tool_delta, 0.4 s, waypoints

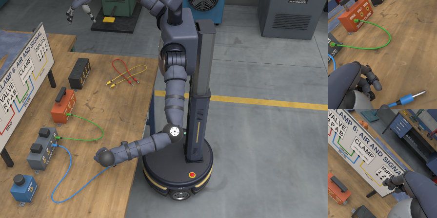R -403 838 1424, 0 100 0, -100 0 -8, 96, tips 15 -12 123, 21 106 124, 4 106 125, -13 107 122, -28 104 102. L -262 1316 926, 18 97 15, 64 0 -77, 14, tips 17 -26 106, 17 -68 108, 7 -43 74, -10 -40 66, -21 -39 59. Base. Camera 1366, 0 72 70, 100 0 0

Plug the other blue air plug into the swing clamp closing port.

R500500500 L501502503499500503501t500500500m500500499r500500500l500500500 B500500500
